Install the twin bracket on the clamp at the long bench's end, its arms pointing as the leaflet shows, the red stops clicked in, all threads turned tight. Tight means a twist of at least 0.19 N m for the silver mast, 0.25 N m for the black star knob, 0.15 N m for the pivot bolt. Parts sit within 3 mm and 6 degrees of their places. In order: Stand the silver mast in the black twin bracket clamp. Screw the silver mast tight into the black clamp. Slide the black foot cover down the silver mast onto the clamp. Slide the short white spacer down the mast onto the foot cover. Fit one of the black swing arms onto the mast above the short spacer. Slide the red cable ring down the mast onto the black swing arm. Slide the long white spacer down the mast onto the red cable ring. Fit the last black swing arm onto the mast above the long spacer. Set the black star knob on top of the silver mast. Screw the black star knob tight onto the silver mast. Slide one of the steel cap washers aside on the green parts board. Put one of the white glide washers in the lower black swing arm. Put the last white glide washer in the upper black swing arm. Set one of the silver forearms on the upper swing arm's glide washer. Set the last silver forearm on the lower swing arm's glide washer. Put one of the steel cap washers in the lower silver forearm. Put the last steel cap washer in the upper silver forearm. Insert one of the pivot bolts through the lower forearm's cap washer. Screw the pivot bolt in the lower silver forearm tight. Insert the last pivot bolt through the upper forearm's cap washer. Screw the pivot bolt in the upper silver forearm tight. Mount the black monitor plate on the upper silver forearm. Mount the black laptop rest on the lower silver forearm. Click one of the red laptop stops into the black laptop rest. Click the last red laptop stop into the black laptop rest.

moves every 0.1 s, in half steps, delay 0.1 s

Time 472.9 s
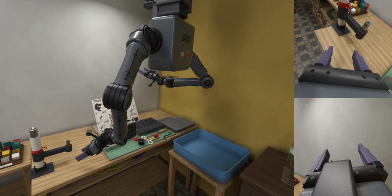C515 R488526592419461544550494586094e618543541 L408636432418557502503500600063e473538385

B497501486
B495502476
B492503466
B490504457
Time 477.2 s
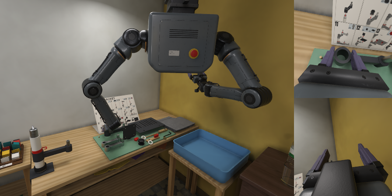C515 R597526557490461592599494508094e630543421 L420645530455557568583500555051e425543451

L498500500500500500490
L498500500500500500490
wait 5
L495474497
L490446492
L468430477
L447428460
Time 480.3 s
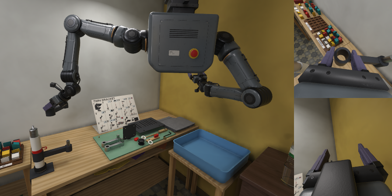C515 R597526557490461591599494508094e630543421 L345579470419557509512501599051e397459480

L457464418502460500500
L476472409500462502500e503490495
L504484406500462502500e500502498
L529496408500462502500e497506488
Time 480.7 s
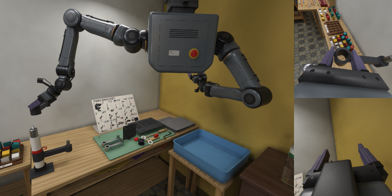C515 R597527557490461592599494508094e630543421 L335572453420558485482500598051e399454478

L546506412500462500500
L556512418500462500500
L554510427500466502500
L547510439502472501500
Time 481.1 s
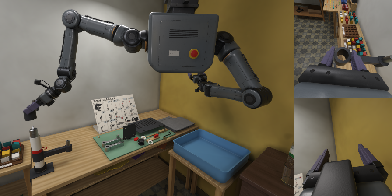C515 R597526557490461592599494508094e630543421 L344573434427557462455501589051e398456475

L528504464502482500500
hold
hold
hold
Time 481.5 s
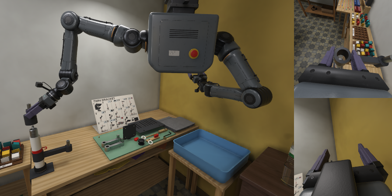C515 R597526557490461592599494508094e630543421 L351574425433558453443501582051e397458474

L498498500501500504500
hold
hold
L500498500
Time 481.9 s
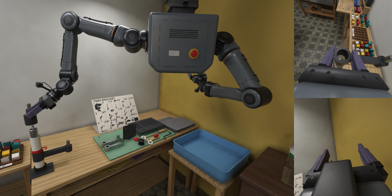C515 R597526557490461592599494508094e630543421 L351574425433557453443500582051e397458474

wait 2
L500516500502500501500
L502534501
L502536501503500503500
L500526502
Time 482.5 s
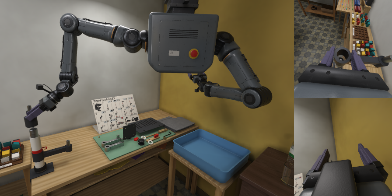C515 R597526557490461592599494508094e630543421 L351578425433557453442500582051e396462472

L499520502
L500516502
L500508500
hold
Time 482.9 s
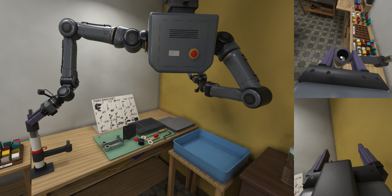C515 R597526557490461592599494508094e630543421 L351584426433557453443499582051e395467471

hold
hold
hold
L498518500
L498536500
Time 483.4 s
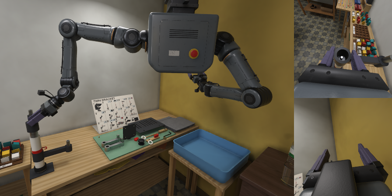C515 R597526557490461592599494508094e630543421 L351586425433557453442499582051e395469470

L500534500
L500522502500502502500
L500516502
L498512500
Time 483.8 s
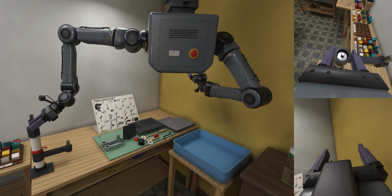C515 R597526557490461592599494508094e630543421 L351592425432557453443500582051e394475468

L498506500
hold
hold
L500502500502500500514
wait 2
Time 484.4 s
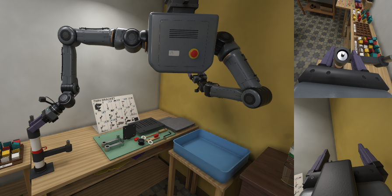C515 R597526557490461592599494508094e630543421 L351593425432557453443500582051e394476468

hold
hold
hold
hold
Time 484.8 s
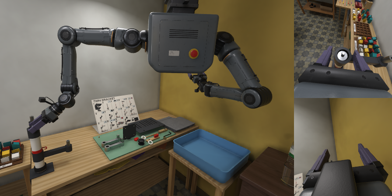C515 R597527557490461592599494508094e630543421 L351593425432557454443499582065e394476468

hold
L520488514
L540478529500498498500
L555482538501494498500
L565492538505490495500
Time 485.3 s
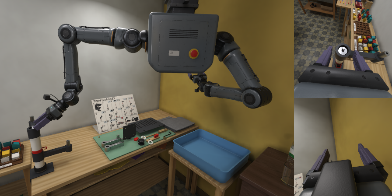C515 R597526557490461591599494508094e630543421 L359590430434558453441500581065e394473469

L580510540508484490500
L589524542509478487500
L595534545513476485500
L595536543513476486500
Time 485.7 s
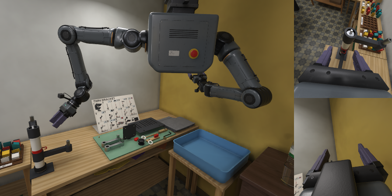C515 R597526557490461592599494508094e630543421 L375593438445566449432500573065e394473469

L595538543513476486500
L595538545516474488500
L593538545516474488500
L593540545516476488500
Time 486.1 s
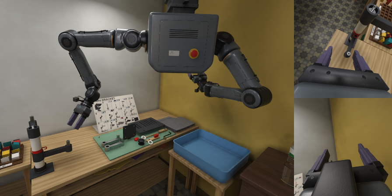C515 R597526557490461592599494508094e630543421 L396601448462577448419499559065e394480468

L594540547516476490500
L594538547516476490500
L592538547517482492500
L592538547518488491500
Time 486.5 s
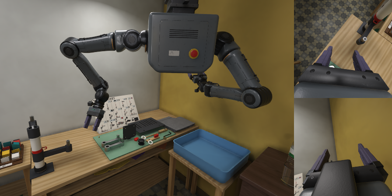C515 R597526557490461592599494508094e630543421 L417610458477585452410500544065e395490468

L592540547518494491500
L589538550517498492500
L589538550517500492500
L588538548518500491500
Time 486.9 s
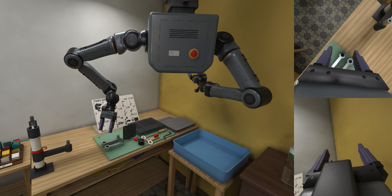C515 R597526557490461592599494508094e630543421 L437618469484592463408500540065e397504468

L590538548519500493500
L591538550519500493500
L591538550518500491500
L588538548517500492500
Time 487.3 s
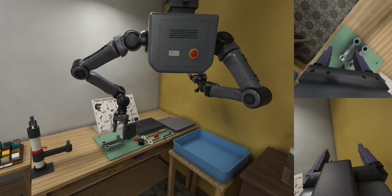C515 R597526557490461592599494508094e630543421 L460628481491597478408500540065e406523470

L588538548517500492500
L591536550518500491500
L589536550519500493500
L588536546519500493500e542544512
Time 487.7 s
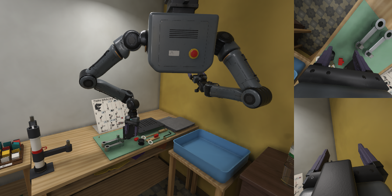C515 R597526557490461592599494508094e630543421 L477635490496599489408501540065e413533471

L575534535517500492500
L555528522513500495500
L529516509
hold
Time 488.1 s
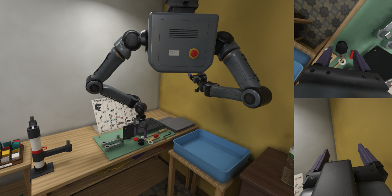C515 R597527557490461592599494508094e630543421 L492642496500600499408500540065e421542472

hold
hold
L500500500
hold
hold
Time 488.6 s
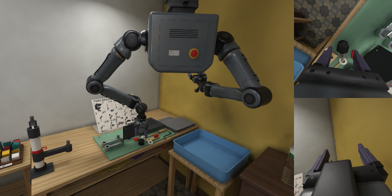C515 R597526557490461592599494508094e630543421 L492642497500600500408500540065e422542472

L502526501
L504550501
L504550501
L500536500
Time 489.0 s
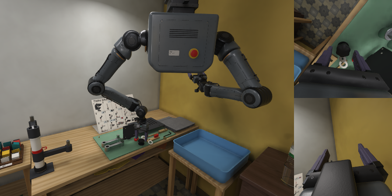C515 R597526557490461592599494508094e630543421 L493649497500600500408500540065e424544473

L500520500
L500506500
hold
hold
L500500500502500500460
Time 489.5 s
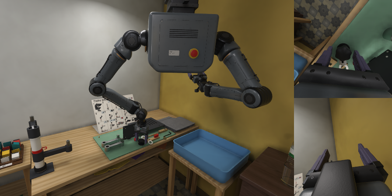C515 R597526557490461592599494508094e630543421 L493653497500600500408500540065e425545473

L500500500502500500460
L498500500500500500460
hold
L500500500
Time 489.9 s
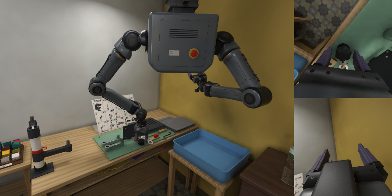C515 R597526557490461592599494508094e630543421 L493653497500600501408500540065e425545473

L500500498500500500460
L500500500500500500490
L500500500500500500490
L500500500500500500490
hold
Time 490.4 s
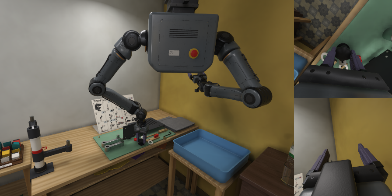C515 R597526557490461592599494508094e630543421 L492653497500600501408500540044e425545473

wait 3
L493476498
L480454495
L448448488
L421450480
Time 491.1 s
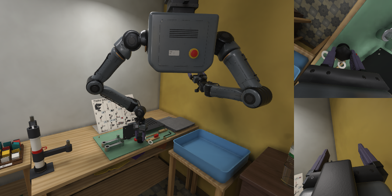C515 R597526557490461591599494508094e630543421 L487645496500600501408500540044e419539471

L406450476e427416489
L404452476
L404452478
L404454476
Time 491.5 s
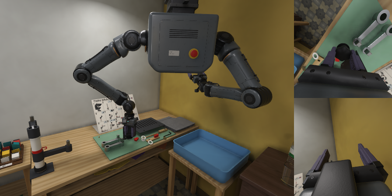C515 R597526557490461591599494508094e630543421 L469635491500600501408500540044e407525469

L404454476
L404454476
L404454476
L404454476
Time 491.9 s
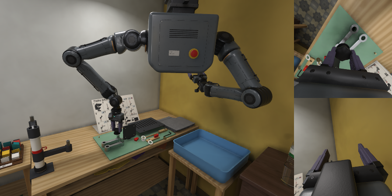C515 R597526557490461592599494508094e630543421 L447625486500600500408500540044e397502467

L404452476
L404452476
L403452474
L405452474
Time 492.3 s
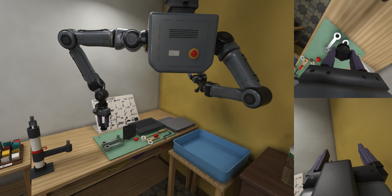C515 R597526557490461591599494508094e630543421 L426614481500600500408500540044e394479468

L406452471
L407450467
L410448462
L415446457
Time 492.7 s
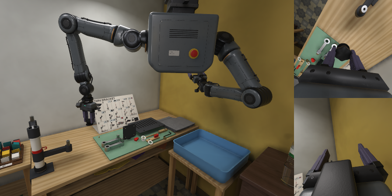C515 R597526557490461591599494508094e630543421 L403602474500600501408500540044e397456470

L423448445
L427450436e515460494
L427458429
L425466428
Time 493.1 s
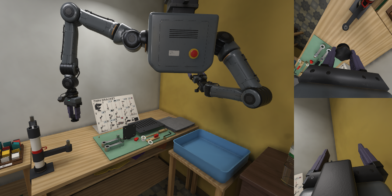C515 R597526557490461592599494508094e630543421 L386591460500600501408500540044e400447469

L423474428
L421478429
L420478427
L423480428
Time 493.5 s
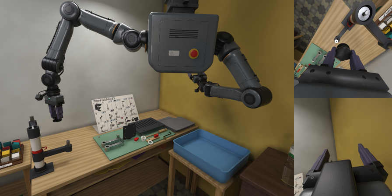C515 R597526557490461592599494508094e630543421 L370586447501600501408500540044e400448468

L431482437
L444486450500500500500
L468492471
hold
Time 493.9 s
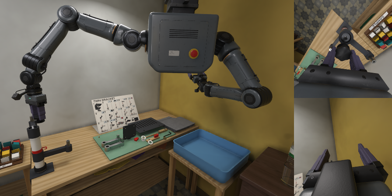C515 R597527557490461592599494508094e630543421 L357582434501600500408501540044e398454464

hold
hold
hold
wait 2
L491504482
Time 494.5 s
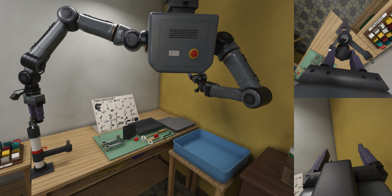C515 R597526557490461592599494508094e630543421 L356583434501600501408500540044e398455464

L483506463
L486506466
L491504480
L493504489
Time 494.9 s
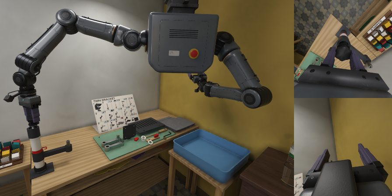C515 R597526557490461592599494508094e630543421 L354584428501600501408501540044e396460461

L497506495
L500506500
L500504500
L500504500
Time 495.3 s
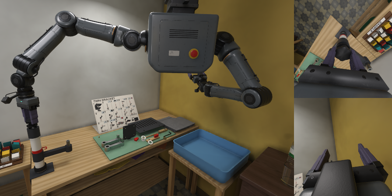C515 R597526557490461592599494508094e630543421 L353585427501600501408500540044e396461461

L500506500
L500506500
L500506500
hold
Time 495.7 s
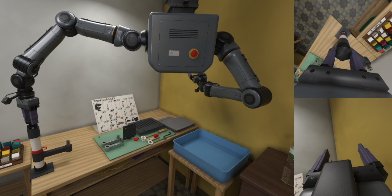C515 R597526557490461592599494508094e630543421 L353585427501600501408501540044e396462461

hold
L501498504
L504492507
L506488517
L510488524
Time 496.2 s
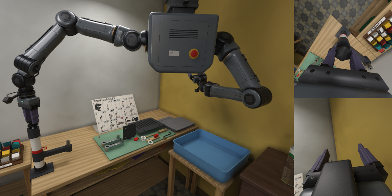C515 R597527557490461592599494508094e630543421 L354584429500600500408500540044e397459462

L513492528
L510494524
L506496515
L501498506
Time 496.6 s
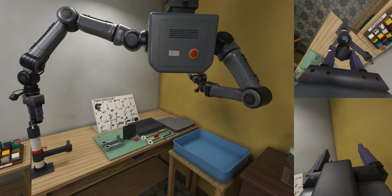C515 R597526557490461592599494508094e630543421 L356583434500600500408500540044e398455463

hold
L502500500
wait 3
L491504482
L485506465
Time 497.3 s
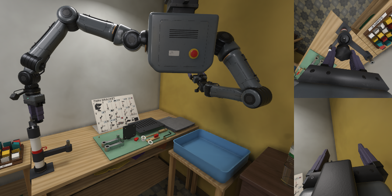C515 R597526557490461592599494508094e630543421 L356583433501600501408500540044e397456463

L488506466
L490504478
L496504491
L499506496
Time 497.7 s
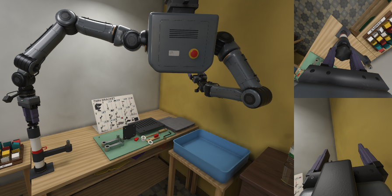C515 R597526557490461592599494508094e630543421 L353584427501600501408500540044e396460461

L500506500
L500506500
L500504500
L500504500
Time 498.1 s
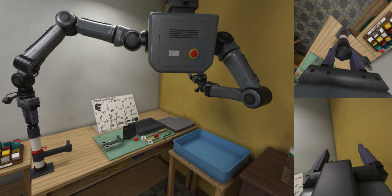C515 R597526557490461592599494508094e630543421 L353585427501600501408500540044e396461461

L500504500
L500504498
hold
L500502500
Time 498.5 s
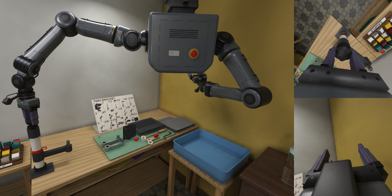C515 R597526557490461592599494508094e630543421 L353586427501600501408500540044e396462461

hold
hold
L500502500
L500506500500508500500
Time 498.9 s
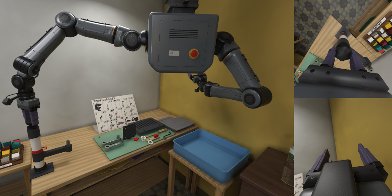C515 R597526557490461592599494508094e630543421 L353586427501600501408500540044e396462461

L500506500500544500500
L500504500500582500500
L500504500500600500500
L500504500500602500500
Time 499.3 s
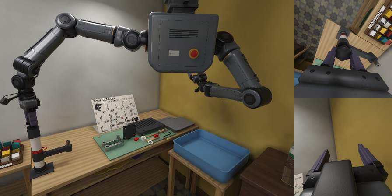C515 R597526557490461592599494508094e630543421 L353587427501600500426500567044e396463462

L500504500502604501500
L500504500502604501500
L500504500502604501500
L500504500502604500500
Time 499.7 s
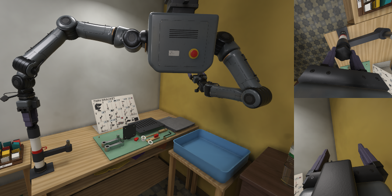C515 R597527557490461592599494508094e630543421 L353587427501600500494500600044e395466465

L500504500502604500500
L500504500502604500500
L500504502502604500500
L500504502502604500500
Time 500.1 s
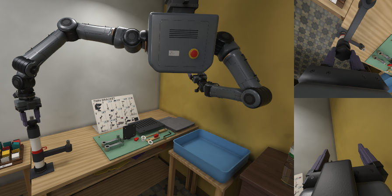C515 R597526557490461592599494508094e630543421 L353587427500600500566500575044e395467467

L500504500504604499500
L500504500504604499500
L500504502502604500500
L500504502502604500500
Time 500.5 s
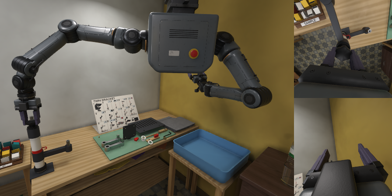C515 R597526557490461592599494508094e630543421 L353587427500600500600500498044e394469469

L500504502502604500500
L500504502501604498500
L500504502501604498500
L502504501502604500515
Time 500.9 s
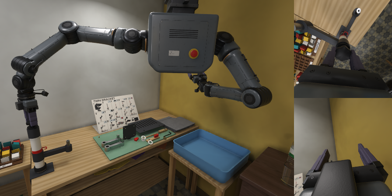C515 R597526557490461592599494508094e630543421 L353587427500600500576500435044e394471470

L502504500502604500500
L500504500501598498500
L502504501501562498500
hold
